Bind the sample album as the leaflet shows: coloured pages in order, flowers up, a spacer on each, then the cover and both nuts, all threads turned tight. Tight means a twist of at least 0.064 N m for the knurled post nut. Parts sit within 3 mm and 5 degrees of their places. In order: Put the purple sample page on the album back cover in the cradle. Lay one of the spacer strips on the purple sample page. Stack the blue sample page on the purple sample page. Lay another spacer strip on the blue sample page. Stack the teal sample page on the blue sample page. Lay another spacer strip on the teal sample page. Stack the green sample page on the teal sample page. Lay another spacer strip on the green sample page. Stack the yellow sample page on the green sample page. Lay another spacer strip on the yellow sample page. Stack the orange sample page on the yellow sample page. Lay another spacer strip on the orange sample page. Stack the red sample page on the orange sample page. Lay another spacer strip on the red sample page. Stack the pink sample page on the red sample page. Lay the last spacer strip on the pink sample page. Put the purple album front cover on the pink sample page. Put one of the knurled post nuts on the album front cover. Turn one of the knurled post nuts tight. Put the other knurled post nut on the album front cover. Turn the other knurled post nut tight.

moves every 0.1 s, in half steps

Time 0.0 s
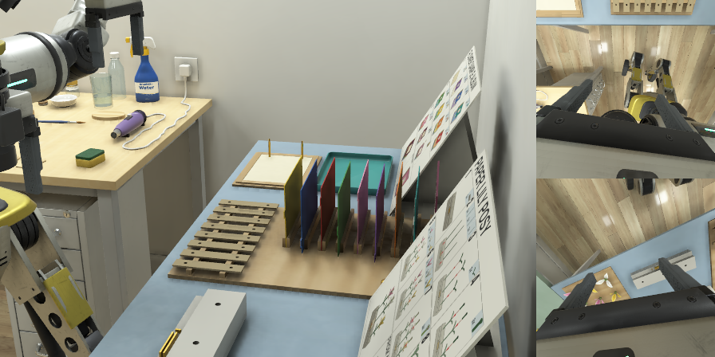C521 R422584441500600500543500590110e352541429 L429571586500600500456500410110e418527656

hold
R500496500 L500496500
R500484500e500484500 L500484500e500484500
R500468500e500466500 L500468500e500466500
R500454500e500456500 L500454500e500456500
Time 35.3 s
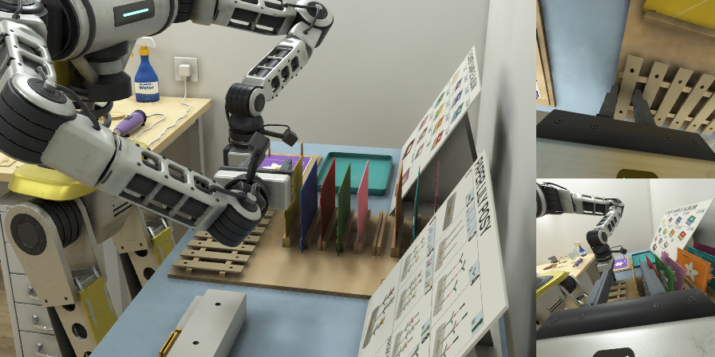C521 R501600523522500598598500478050e432560450 L489645581500600500478500403021e522564640

hold
hold
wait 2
L501496501
L501488504
L506476514
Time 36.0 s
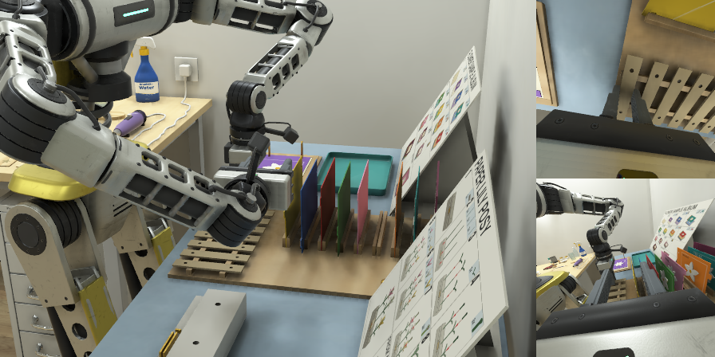C521 R501600523522500598598500478050e432560450 L489643582500600500478500403021e522563641

L511466528
L522464548
L532466569
L541472584
L539476591
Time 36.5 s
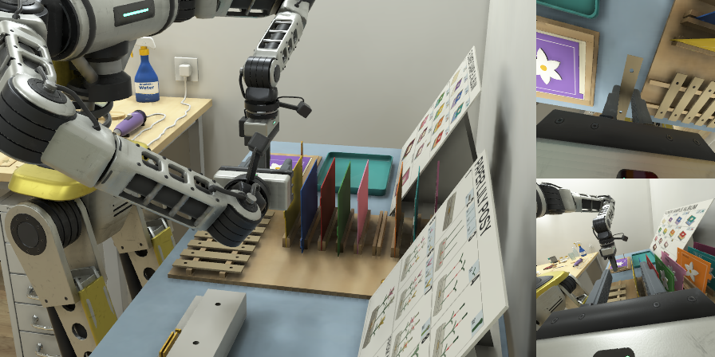C521 R501600523522500598598500478050e432560450 L497634598500600499478499403021e514554661

L535480595
L529486598
L525492602501500499500
L519496605
L518498603
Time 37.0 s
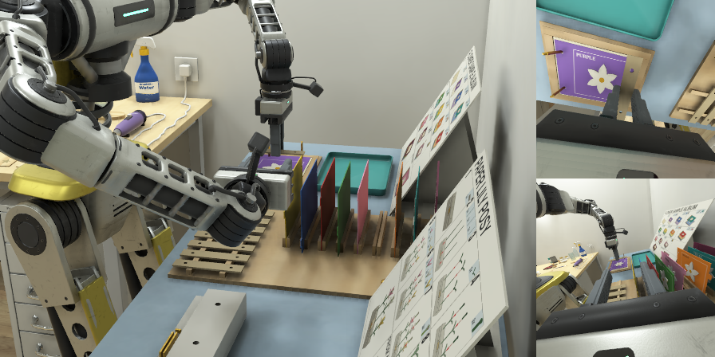C521 R501600523522500598598500478050e432560450 L504631625500600499478499402021e486548687

L515500603e388494540
L515502603e397498529
L514502599e409498519
L514500591e429496511
L511500576e450498504
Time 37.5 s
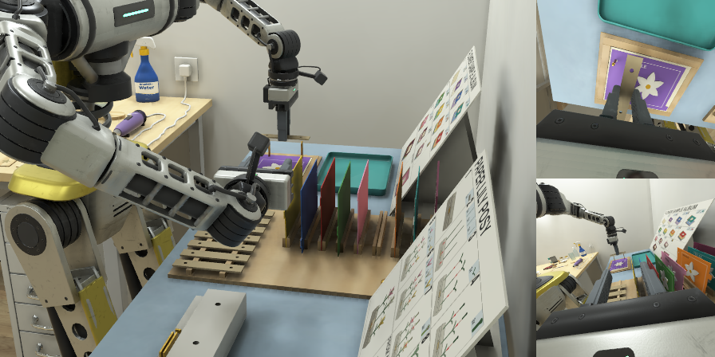C521 R501600523522500598598500478050e432560450 L508632651500600499478499402021e460547694

L508506554
L504514527
L501514510
hold
hold
hold
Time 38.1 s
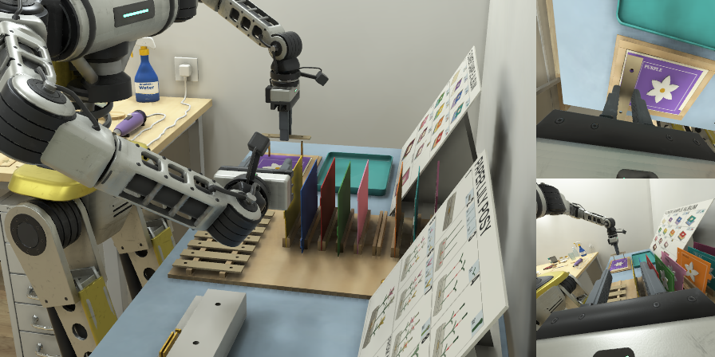C521 R501600523522500598598500478050e432560450 L509634656500600500478500403021e457546694

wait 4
L499502499
hold
L499504499
L501506499
L500510500
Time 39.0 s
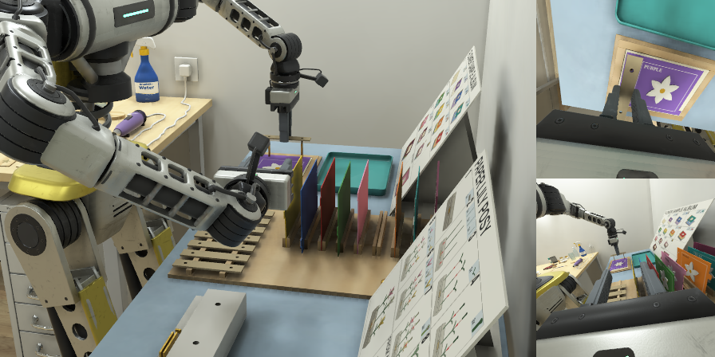C521 R501600523522500598598500478050e432560450 L509635656500600500478500403021e457546694

L500512500
L500510500
L500510500
L500508500
L500508500
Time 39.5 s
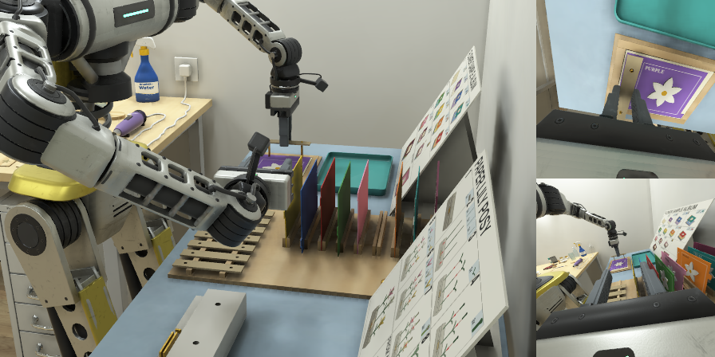C521 R501600523522500598598500478050e432560450 L509637656500600500478500403021e459546694

hold
hold
L501498501
L500494503
L499494501
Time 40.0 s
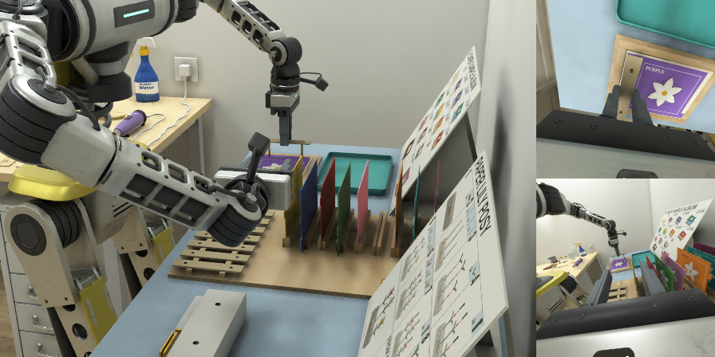C521 R501600523522500598598500478050e432560450 L509637656500600500478500403021e459546694

L500496500
L501500499
L500504500
L500508500
L500508500
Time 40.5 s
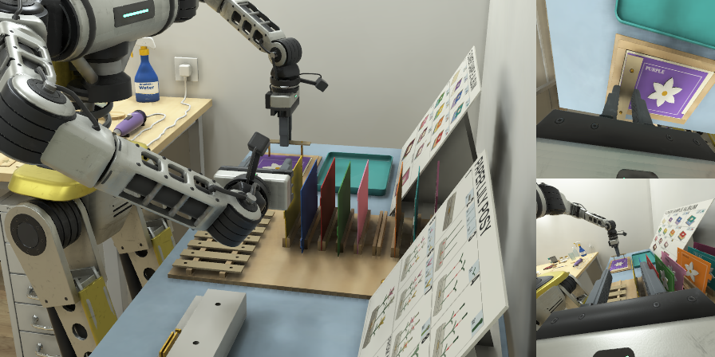C521 R501600523522500598598500478050e432560450 L509638656500600500478500403021e459546694

hold
hold
hold
L500508500
L500516500
L500526500
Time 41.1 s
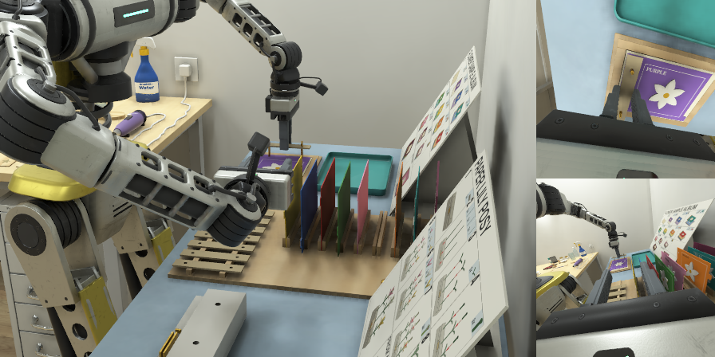C521 R501600523522500598598500478050e432560450 L509640656500600500478500403021e461546694

L501532501e531496497
L500528500e530494496
L500520500e523496497
Le511498500
hold
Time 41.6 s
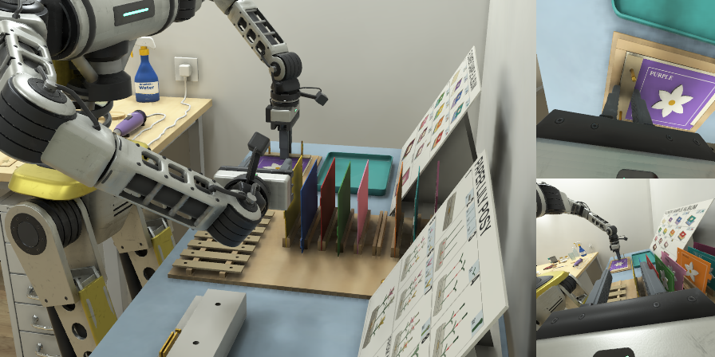C521 R501600523522500598598500478050e432560450 L509646656500600500478500402021e467545693

L500500500
hold
R500500500500500500478 L500500500500500500510
L500500500500500500507
hold
hold
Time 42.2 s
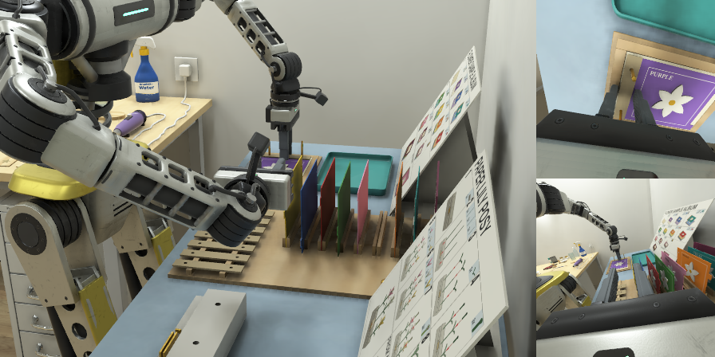C521 R501600523522500598598500478028e432560450 L509646656500600500478500402028e467545693

L500498500
L500490500
L500480500
L500460500
L500442497500498500500
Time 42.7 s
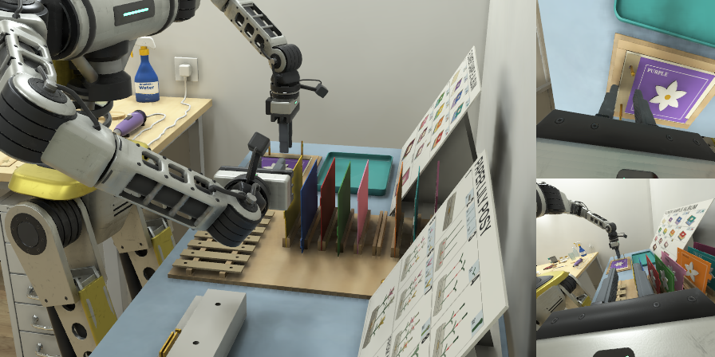C521 R501600523522500598598500478028e432560450 L509639656500600500478500402028e463544694

L502432482500490500500
L507434465500482500500
L512448446501472501500
L513464434501466501500e542514497
L513472428500464500500e551518492
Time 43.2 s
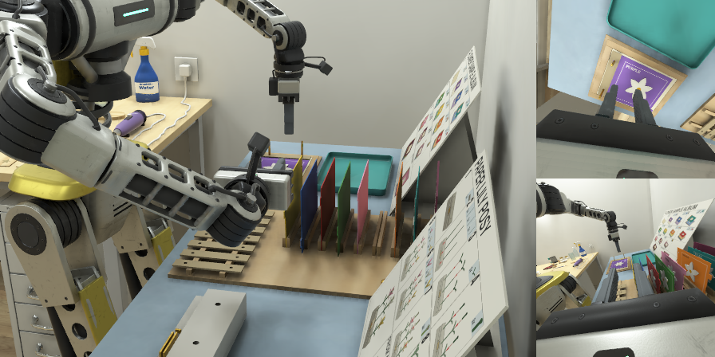C521 R501600523522500598598500478028e432560450 L511625644500600500500500400028e464545693

L513472428499462499500
L512472429500462500500
L513472428499462501500
L513474425499462501500
L509476421500462500500
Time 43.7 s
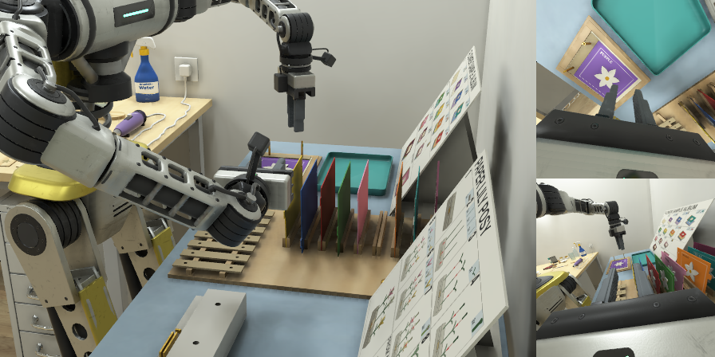C521 R501600523522500598598500478028e432560450 L514618624500600500535500406028e482547688

L509478415500464500500
L509482412499464499500
L509486407499462499500
L505490400500462500500e592494423
L503492395500462500500e590490411
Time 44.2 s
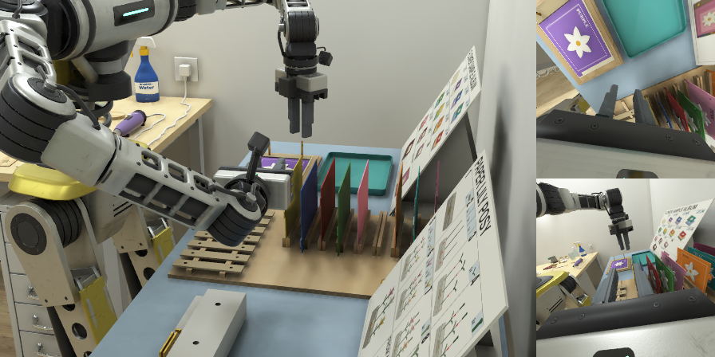C521 R501600523522500598598500478028e432560450 L516614599500600500564500423028e505547672

L502494394499462499500
L502494394499462499500
L502494391499464501500
L502494391499464501500
L502494394499464499500
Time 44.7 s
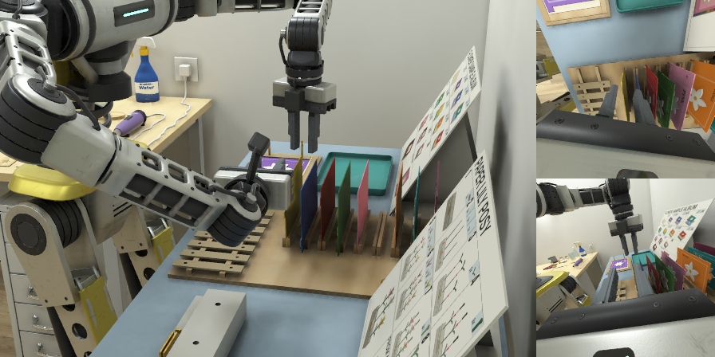C521 R501600523522500598598500478028e432560450 L516612570500600500586501449028e523547644

L502494394499464499500
L500496398499464499500e517498395
L502496411499470499500
L503496429499476499500
L502496451499482501500
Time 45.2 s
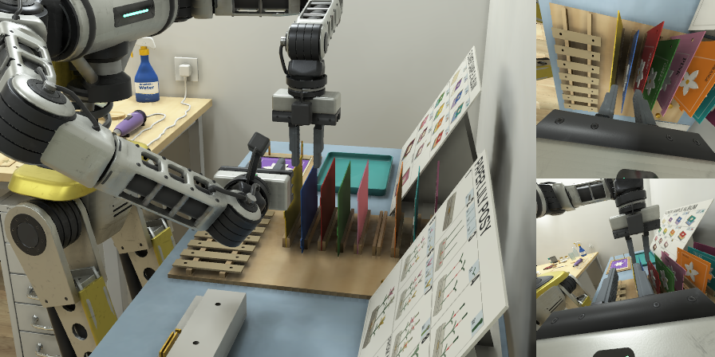C521 R501600523522500598598500478028e432560450 L517611547500600500597500475028e527547619

L502498470499490501500
L501500487499496499500
hold
L500500500
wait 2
L500508500
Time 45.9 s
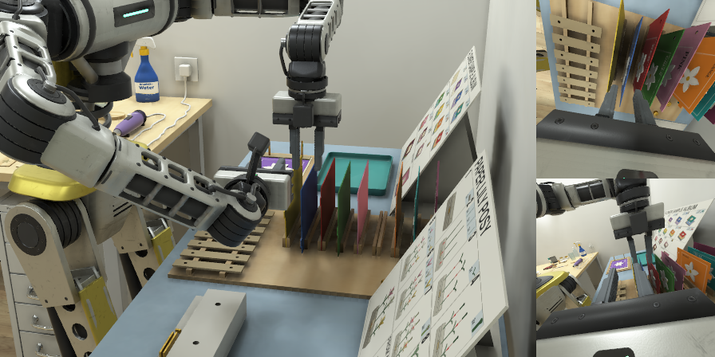C521 R501600523522500598598500478028e432560450 L517611544500600500597500478028e527547615

L500520500
L500538500
L499548501
L500540500
L501526501
